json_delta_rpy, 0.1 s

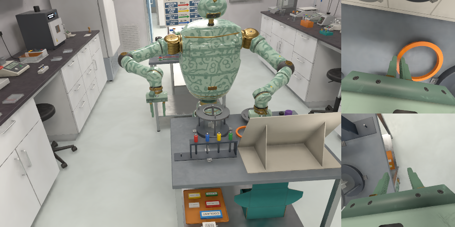R 480 -348 146, 20 0 -98, 0 -100 0, 50. L 532 182 25, 0 1 -100, -12 -99 -1, 9. Base. Camera 1685 -284 821, -87 0 -49, 4 100 -7

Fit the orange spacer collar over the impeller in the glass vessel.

{"left": {"position": {"x": 0.3, "y": -0.1, "z": 21.9}, "rotation": {"roll": 0.0, "pitch": -0.1, "yaw": -1.4}, "grip": 0.00}}
